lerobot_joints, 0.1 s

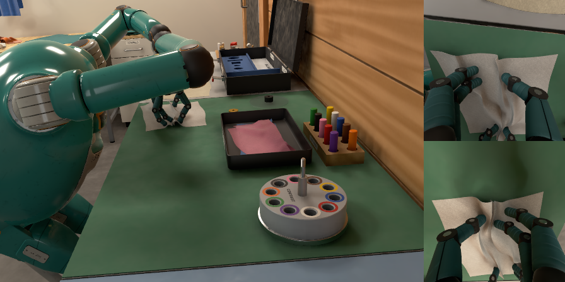R joints 129 28 -74 107 98 -90 -70, 359 91 16, -1 1 -100, -100 4 1, 21, tips 0 -23 144, 12 25 146, -12 6 145. L joints 132 101 -91 144 -76 81 67, 347 258 17, 0 0 -100, 100 -4 0, 36, tips 0 21 146, 12 -35 147, -12 -30 147. Torso joints 298. Base. Camera 381 -1054 433, 8 91 -40, 99 -11 -7
{"right_j1.pos": 128.6, "right_j2.pos": 28.2, "right_j3.pos": -73.8, "right_j4.pos": 107.3, "right_j5.pos": 98.1, "right_j6.pos": -89.8, "right_j7.pos": -70.4, "right_grip.pos": 17, "right_thumb_x.pos": 0.0, "right_thumb_y.pos": -23.0, "right_thumb_z.pos": 144.3, "right_index_x.pos": 11.5, "right_index_y.pos": 25.4, "right_index_z.pos": 145.9, "right_middle_x.pos": -11.5, "right_middle_y.pos": 5.7, "right_middle_z.pos": 144.7, "left_j1.pos": 132.0, "left_j2.pos": 101.5, "left_j3.pos": -90.7, "left_j4.pos": 143.7, "left_j5.pos": -76.4, "left_j6.pos": 80.9, "left_j7.pos": 66.7, "left_grip.pos": 29, "left_thumb_x.pos": 0.0, "left_thumb_y.pos": 21.1, "left_thumb_z.pos": 146.2, "left_index_x.pos": 11.5, "left_index_y.pos": -35.1, "left_index_z.pos": 146.5, "left_middle_x.pos": -11.5, "left_middle_y.pos": -29.6, "left_middle_z.pos": 146.9, "t1.pos": 298.1, "forward.pos": 0.0, "left.pos": 0.0, "turn_left.pos": 0.0}

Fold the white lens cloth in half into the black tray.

{"right_j1.pos": 128.3, "right_j2.pos": 28.2, "right_j3.pos": -74.1, "right_j4.pos": 107.3, "right_j5.pos": 97.8, "right_j6.pos": -89.6, "right_j7.pos": -70.5, "right_grip.pos": 2, "right_thumb_x.pos": 0.0, "right_thumb_y.pos": -19.8, "right_thumb_z.pos": 144.0, "right_index_x.pos": 11.5, "right_index_y.pos": 19.9, "right_index_z.pos": 145.5, "right_middle_x.pos": -11.5, "right_middle_y.pos": 2.7, "right_middle_z.pos": 143.7, "left_j1.pos": 131.6, "left_j2.pos": 101.4, "left_j3.pos": -91.0, "left_j4.pos": 143.7, "left_j5.pos": -76.3, "left_j6.pos": 80.9, "left_j7.pos": 66.6, "left_grip.pos": 23, "left_thumb_x.pos": 0.0, "left_thumb_y.pos": 15.1, "left_thumb_z.pos": 144.2, "left_index_x.pos": 11.5, "left_index_y.pos": -31.1, "left_index_z.pos": 146.5, "left_middle_x.pos": -11.5, "left_middle_y.pos": -24.6, "left_middle_z.pos": 145.9, "t1.pos": 297.9, "forward.pos": -0.1, "left.pos": 0.0, "turn_left.pos": 0.0}
